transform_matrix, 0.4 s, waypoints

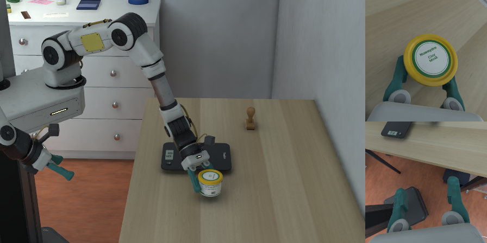R 417 -69 176, 18 72 -66, 97 -25 0, 72. L 583 296 41, 78 -11 -62, -13 -99 1, 61. Camera 1549 -725 962, -64 61 -46, 69 73 0
right matrix: 0.164 0.969 0.183 0.417 0.643 -0.246 0.725 -0.069 0.748 -0.001 -0.664 0.176; gripper: 0.072
left matrix: 0.615 -0.133 0.777 0.583 -0.072 -0.991 -0.113 0.296 0.785 0.014 -0.619 0.041; gripper: 0.061

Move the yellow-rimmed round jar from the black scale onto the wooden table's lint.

right matrix: 0.163 0.969 0.183 0.417 0.643 -0.246 0.726 -0.069 0.748 0.000 -0.663 0.176
left matrix: 0.616 -0.139 0.776 0.589 -0.079 -0.990 -0.115 0.291 0.784 0.010 -0.621 0.023; gripper: 0.049
